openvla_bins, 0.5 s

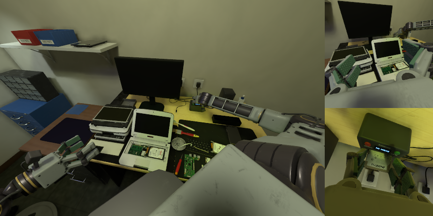R 298 -63 895, 14 -4 99, -98 -12 13, 69. L -291 138 423, 50 -43 75, 84 6 -53, 112. Head -34 40. Camera 629, 0 -76 -64

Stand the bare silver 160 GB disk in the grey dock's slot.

127 124 126 127 128 128 135 128 128 129 128 128 128 255 128 128
